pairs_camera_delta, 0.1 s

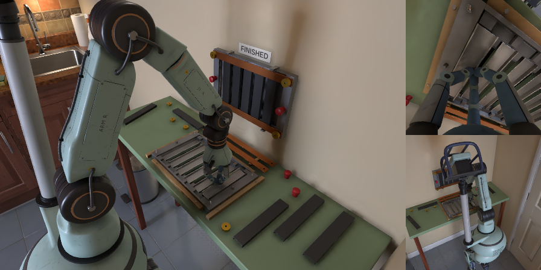R 54 153 873, 6 84 54, -64 -38 67, 0, tips 0 -8 147, 6 5 146, -6 5 146. Base. Camera 677, -2 -80 -59

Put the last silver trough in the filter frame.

position x=+0 y=+4 z=+3 grip=+1 thumb thumb_x=+0 thumb_y=+12 thumb_z=-7 index index_x=-12 index_y=-9 index_z=-8 middle middle_x=+13 middle_y=-10 middle_z=-8 | base forward=+0 left=+0 turn_left=+0.0
